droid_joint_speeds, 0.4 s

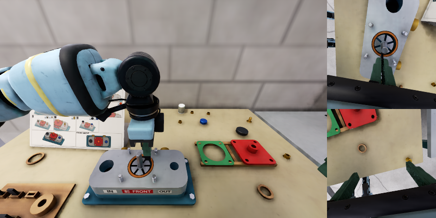R joints 154 79 -89 122 -68 113 -130, 370 -390 184, 0 -1 -100, -5 -100 1, 110. L joints 140 21 -86 102 107 -97 -8, 456 45 146, 0 1 -100, 100 0 0, 4. Torso joints 304. Base. Camera 236 0 409, 86 0 -51, 0 -100 0

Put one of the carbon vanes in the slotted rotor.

[0.00, 0.00, 0.00, 0.00, 0.00, 0.00, 0.00, 0.00, -0.03, 0.02, -0.02, 0.03, -0.03, 0.02, 0.00, 1.00, 0.000, 0.000, 0.000, 0.000]
